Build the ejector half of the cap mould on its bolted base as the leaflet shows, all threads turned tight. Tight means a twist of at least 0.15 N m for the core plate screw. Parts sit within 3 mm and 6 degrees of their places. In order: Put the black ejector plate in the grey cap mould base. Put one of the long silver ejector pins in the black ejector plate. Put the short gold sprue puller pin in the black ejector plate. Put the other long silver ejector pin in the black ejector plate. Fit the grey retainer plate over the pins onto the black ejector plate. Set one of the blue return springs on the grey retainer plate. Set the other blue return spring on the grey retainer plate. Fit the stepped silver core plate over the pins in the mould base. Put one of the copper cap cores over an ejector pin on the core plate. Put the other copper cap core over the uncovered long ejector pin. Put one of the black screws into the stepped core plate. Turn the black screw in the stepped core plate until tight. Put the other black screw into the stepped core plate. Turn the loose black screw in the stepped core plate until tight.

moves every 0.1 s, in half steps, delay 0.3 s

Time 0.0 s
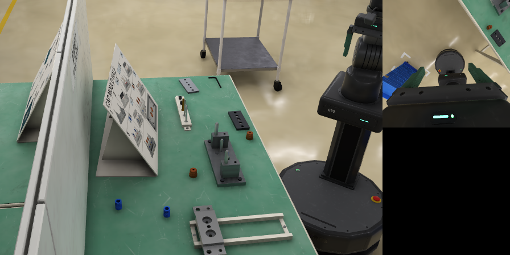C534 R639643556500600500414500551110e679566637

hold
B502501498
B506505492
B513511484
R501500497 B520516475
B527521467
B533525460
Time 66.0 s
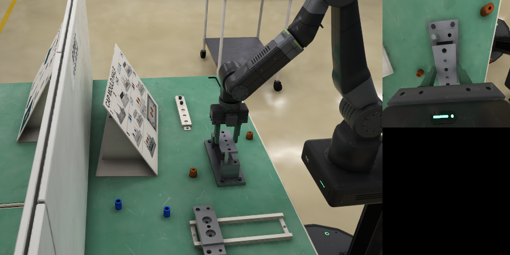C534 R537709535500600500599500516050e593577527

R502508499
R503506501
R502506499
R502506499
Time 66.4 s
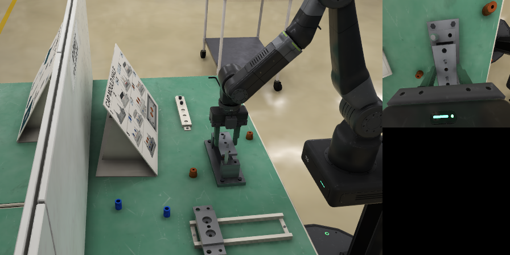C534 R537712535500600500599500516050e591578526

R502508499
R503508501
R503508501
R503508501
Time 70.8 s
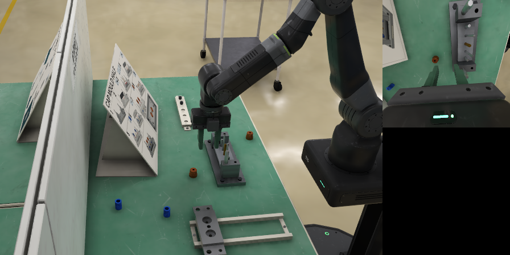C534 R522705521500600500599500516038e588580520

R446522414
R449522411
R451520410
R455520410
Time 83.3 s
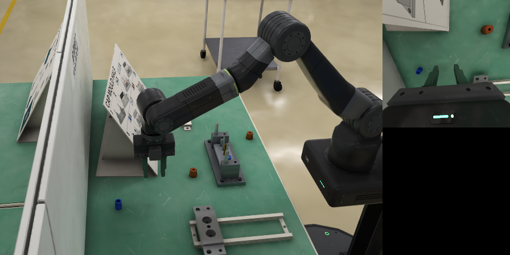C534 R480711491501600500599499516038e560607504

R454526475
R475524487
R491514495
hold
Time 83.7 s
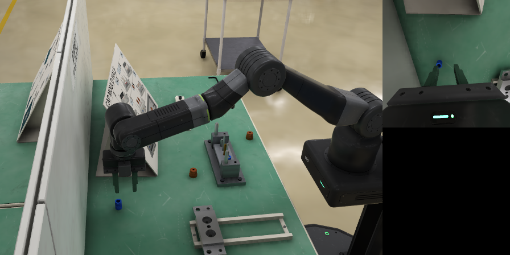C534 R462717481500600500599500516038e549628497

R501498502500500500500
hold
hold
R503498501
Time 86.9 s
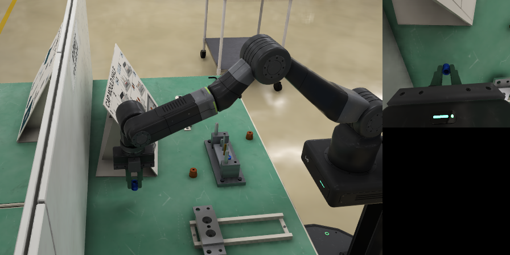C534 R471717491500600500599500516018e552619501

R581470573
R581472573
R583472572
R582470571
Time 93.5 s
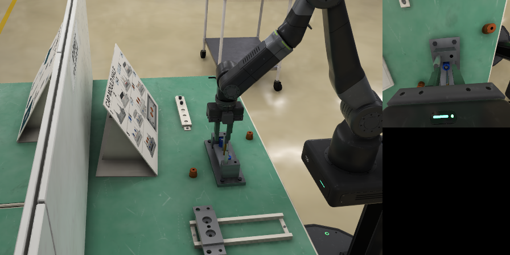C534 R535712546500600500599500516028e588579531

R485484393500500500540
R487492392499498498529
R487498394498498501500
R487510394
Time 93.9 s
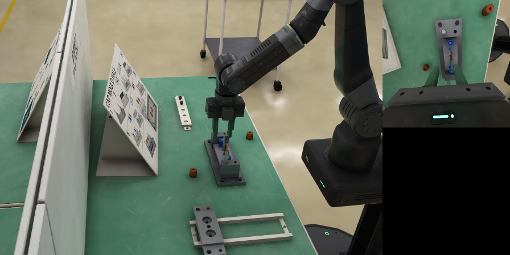C534 R533701530500600500599500516047e597576525

R488520396
R486526396
R486528396
R487530398
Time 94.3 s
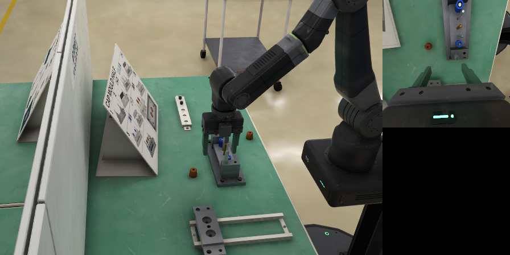C534 R529701507500600500599500517076e595578515

R487530398
R487528398
R486528401498498501500
R489532413
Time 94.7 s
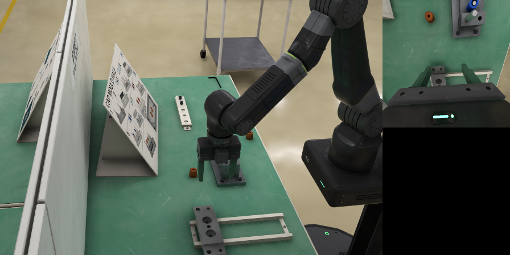C534 R526707485500600500599500517076e590583503

R492534429
R495530454
R498522477
R499512494
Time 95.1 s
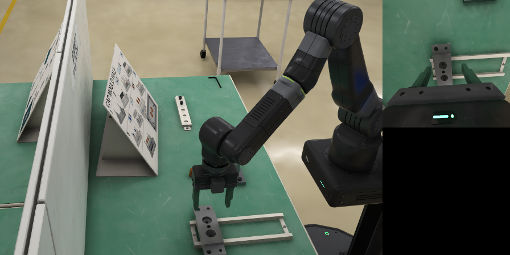C534 R523714464500600500598500518076e585591491

hold
R501498502500500500500
hold
hold
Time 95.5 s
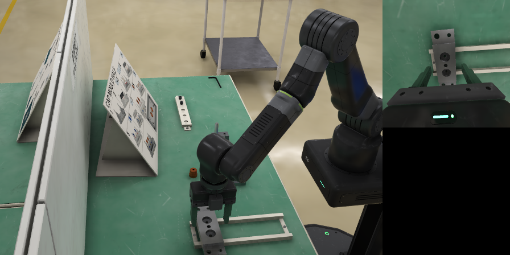C534 R522719457500600500598500518076e583596486

hold
hold
hold
R502498504
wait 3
R501498502
hold
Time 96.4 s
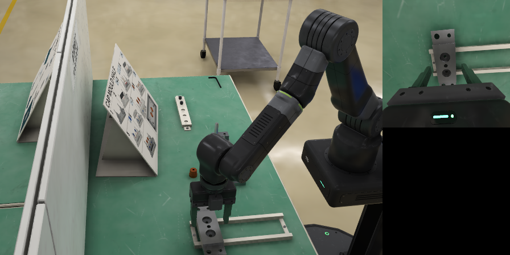C534 R522719457500600500598500518076e583596486

hold
R501508502
R499520503
R499528503
R501528502
R503522501
R501514502
hold
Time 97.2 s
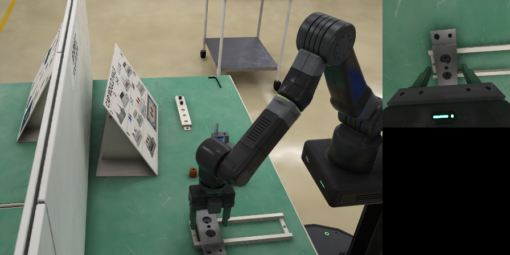C534 R522723457500600500598500518076e581598484

R501500502
R503498501500500500460
R503498501500500500460
R501498502500500500460
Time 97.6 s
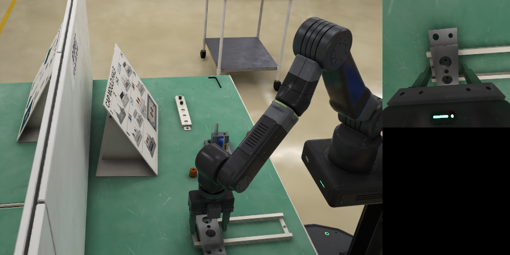C534 R522727457500600500598500518076e579600483

hold
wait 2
R501498502500500500460
R501498502498500501460
R501498502498500501490
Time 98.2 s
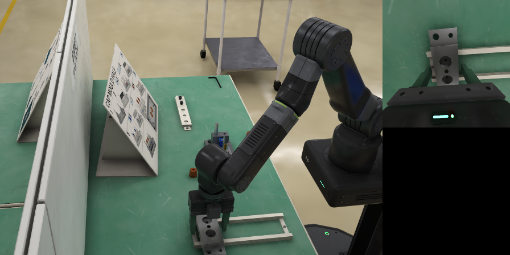C534 R522727457500600500598500518064e579600483

R501498502500500500490
R501498502500500500490
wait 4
R502482504
R503464512
R507440534
R514422560
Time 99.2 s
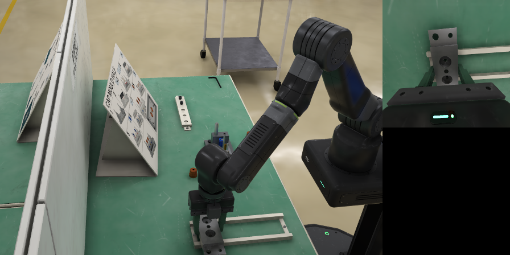C534 R522726457500600500598500518056e579600483

R516424579
R518434588
R518442593500502500500
R518442593
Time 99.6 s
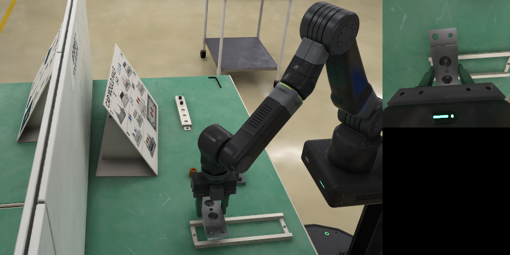C534 R524715465500600500598500518056e584593490

R518446595
R519452597
R520462598
R520474603
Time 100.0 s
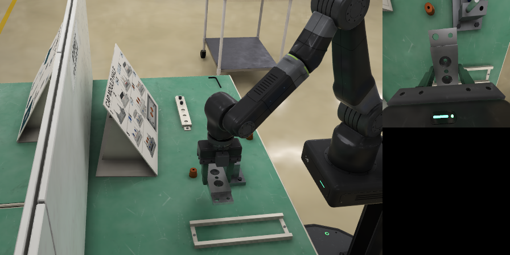C534 R527704485500600500599500517056e591583503

R521482605
R521484605500502500500
R521482605
R520486603
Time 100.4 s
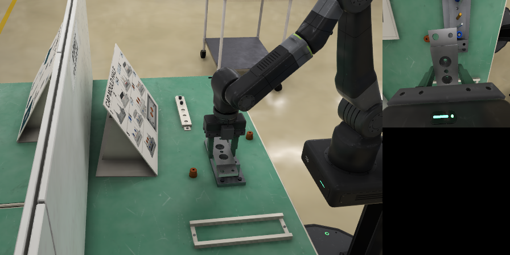C534 R531699503500600500599500517056e598577515

R518496588
R514510570
R508516542
R505518520
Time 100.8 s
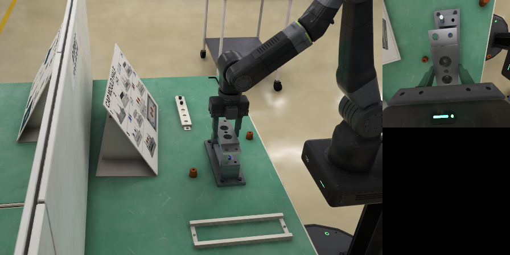C534 R536697528500600499599500516056e602574524

hold
R502498499
R502492499
hold
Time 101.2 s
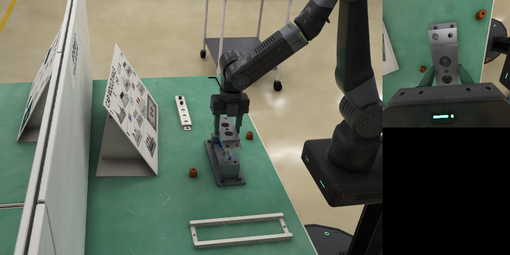C534 R537701536500600500599500516056e600574528

hold
hold
R501494497
hold
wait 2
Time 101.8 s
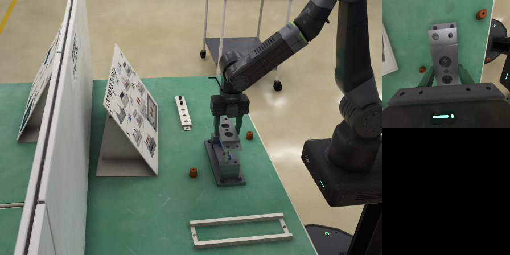C534 R537701536500600500599500516056e599574528

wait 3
R502494499
hold
R502498499
R502500499
R502504499
R502504499
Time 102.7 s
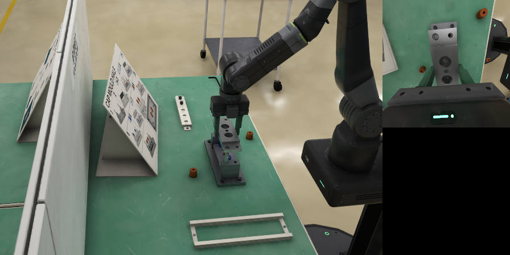C534 R537702535500600500599500516056e599575527

R502504499
R502504499
R503502501
R503502501
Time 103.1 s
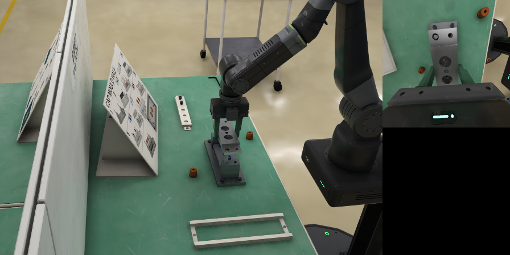C534 R537704535500600500599500516056e597575527

R502502499
R502504499
R502504499
R502504499
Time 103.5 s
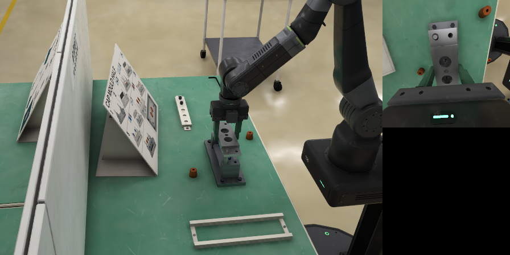C534 R537706535500600500599500516056e596576527

R502502499
R503502501
R503502501
R502504499
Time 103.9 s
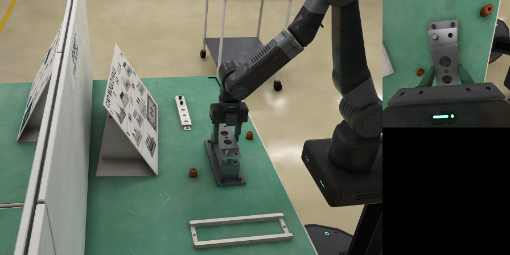C534 R537709535500600500599500516056e594577527

R502504499
R502502499
R502502499
R502502499
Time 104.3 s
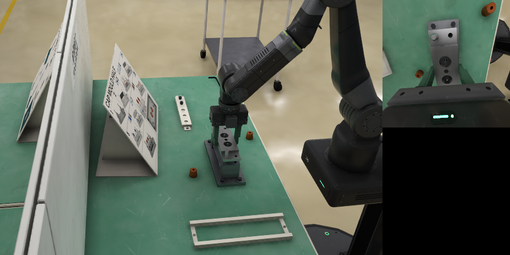C534 R537711535500600500599500516056e592578526

R503504501
R502504499
R502500499
R502496499
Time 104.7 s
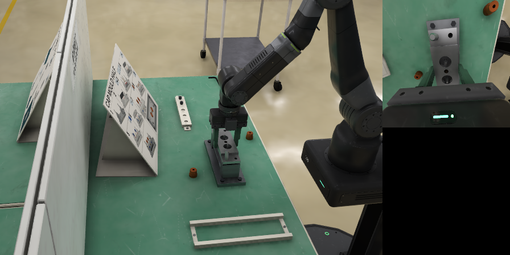C534 R537713535500600500599500516056e590579526

R502492499
hold
hold
hold
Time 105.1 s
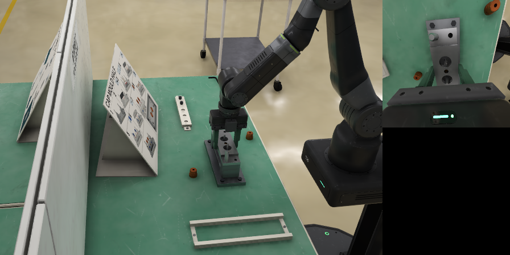C534 R537714535500600500599500516056e589579526

hold
hold
R503498501500500500510
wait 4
R502500499
hold
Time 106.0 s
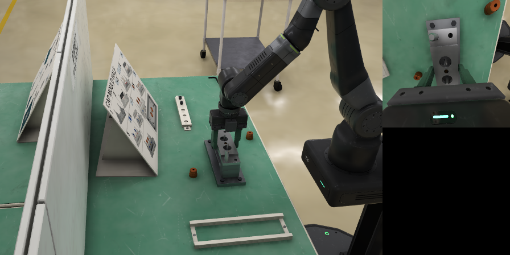C534 R537714535500600500599500516066e589579526

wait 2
R503482501
R499466498
R481450487501500502500
R461448472500500500478
R439468457
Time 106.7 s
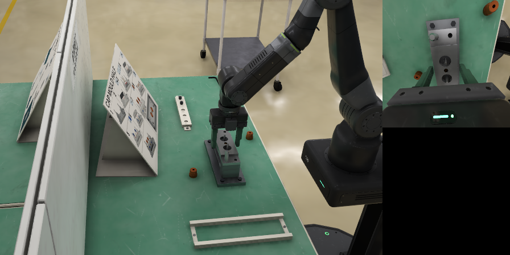C534 R537712535500600500599500516066e590579526

R426500448
R425532446
R433552453
R451562465
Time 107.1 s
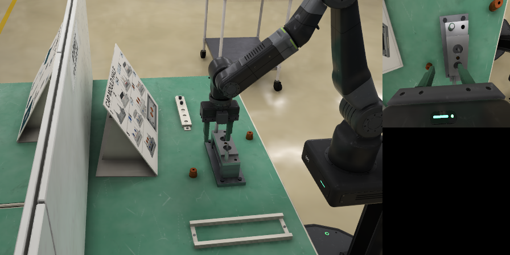C534 R529704530500600500599500516058e592578525

R467560475
R483546486
R492530493
R497512499
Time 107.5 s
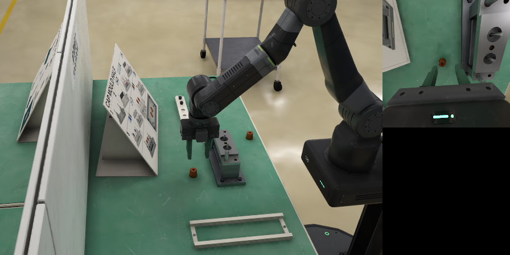C534 R514715519501600500599499516044e578587518

R500504500
hold
hold
hold
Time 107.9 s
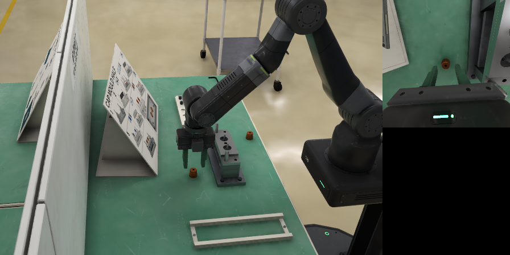C534 R512721518500600500599500516044e572592516

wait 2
R501506502
R500516500
R500524500
R502526499
R503522501
